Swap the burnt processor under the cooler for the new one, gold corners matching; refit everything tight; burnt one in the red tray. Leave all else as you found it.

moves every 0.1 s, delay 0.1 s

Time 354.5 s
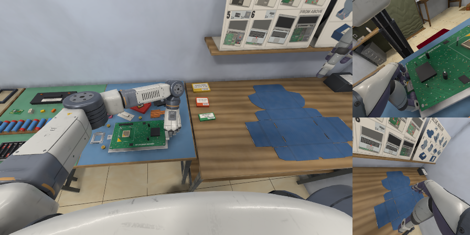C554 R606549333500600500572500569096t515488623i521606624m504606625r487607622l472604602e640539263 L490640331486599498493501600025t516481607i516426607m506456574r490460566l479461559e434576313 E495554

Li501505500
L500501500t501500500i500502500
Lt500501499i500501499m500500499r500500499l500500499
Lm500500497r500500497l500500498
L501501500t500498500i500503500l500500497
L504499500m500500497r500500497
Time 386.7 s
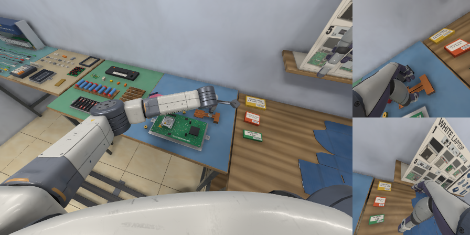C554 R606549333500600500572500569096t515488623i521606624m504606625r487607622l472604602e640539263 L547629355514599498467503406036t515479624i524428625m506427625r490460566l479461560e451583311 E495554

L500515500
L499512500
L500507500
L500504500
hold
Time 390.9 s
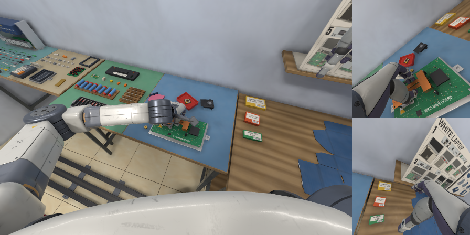C554 R606549333500600500573500569096t515488623i521606624m504606625r487607622l472604602e640539263 L505622336505600503464505407019t515471624i523436625m506436625r490458556l478458551e410580304 E495554

hold
hold
hold
L500500501
L500502501499501500500
L500504501
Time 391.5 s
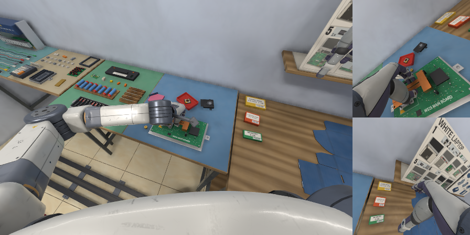C554 R606549333500600500573500569096t515488623i521606624m504606625r487607622l472604602e640539263 L505623336504600503464504407019t515471624i523436625m506436625r490458556l478458551e410580304 E495554

L500507500
L500510500
L500512500
L500512500
L500510500
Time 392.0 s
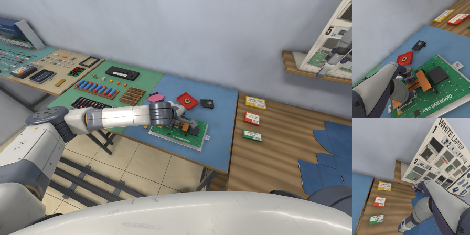C554 R606549333500600500572500569096t515488623i521606624m504606625r487607622l472604602e640539263 L505627336504600502463503407019t515471624i523436625m506436625r490458556l478458551e410582303 E495554

L500506500t500487497r500499499
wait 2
L500500500t500490497i500504499m500506498
Lt500497499i500501500m500502499
Lt500501500i500499500m500499500
Lt500503500i500497500m500497500
Lt500505500i500495500m500495500
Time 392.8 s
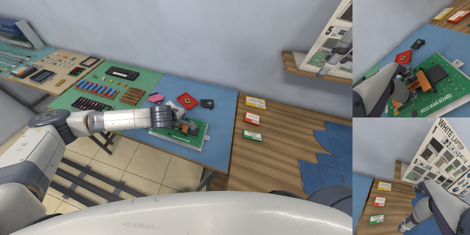C554 R606549333500600500572500569096t515488623i521606624m504606625r487607622l472604602e640539263 L505630336504600502463504407021t515472624i524435625m506436625r490457556l478458551e410584302 E495554

Lt500506500i500494500m500493500r500502504l501502503
Lt500504500i500496500m500495500l500501503
Lt500501500m500498500r500502507l500502505
Lr500500504l500501503
L500496500r500500504
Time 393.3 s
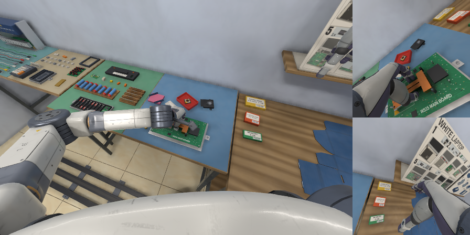C554 R606549333500600500572500569096t515488623i521606624m504606625r487607622l472604602e640539263 L505630336504600502463504407034t515478624i524429625m506429625r490459561l478460555e410584303 E495554

L500492500l501500502
L500485500r500500502
L500481500r500500502
L500481500l500500502
L500487500e501490505
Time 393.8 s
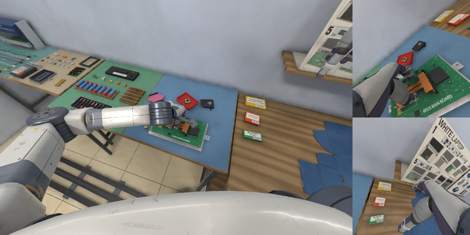C554 R606549333500600500572500569096t515488623i521606624m504606625r487607622l472604602e640539263 L505625336505600502463504407034t515478624i524429625m506429625r490459565l479460558e410582303 E495554

L500493500
hold
hold
hold
L504501504500499501500t500512500i500488500m500488500
L508501508500498501500t500520500i500480500m500480500
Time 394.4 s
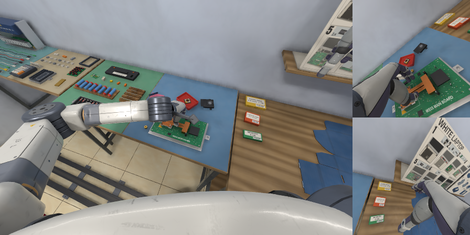C554 R606549333500600500572500569096t515488623i521606624m504606625r487607622l472604602e640539263 L505621336504600502463504407034t515478624i524429625m506429625r490459566l478460560e410579305 E495554

L516500516500496501500
L522500522500495500500
L527500527500494500500
L528500529500494501500
L528500529500494501500
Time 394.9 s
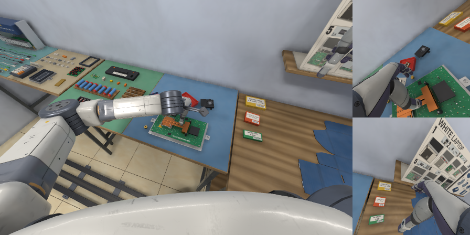C554 R606549333500600500573500569096t515488623i521606624m504606625r487607622l472604602e640539263 L513621344503600502469503405073t515497624i524409625m506409625r490459566l478460560e420579309 E495554

L528501529500494501500e537496509
L528504529500494501500e538494508
L528506529500494501500
L528508528500494500500e539494504
L528508528500494500500e539487504
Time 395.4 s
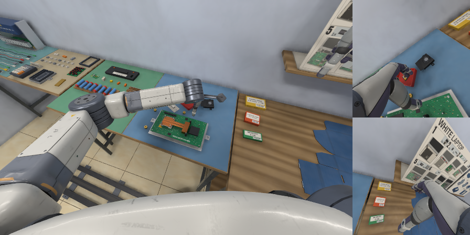C554 R606549333500600500573500569096t515488623i521606624m504606625r487607622l472604602e640539263 L527622359501600501479501402073t515498624i524409625m506409625r490459566l478460560e440577313 E495554

L528508528500494500500e542487502
L527508528500494501500e545492498
L526508527500494501500e546498493
L525508526500495500500e546497491
L519506520501496500500
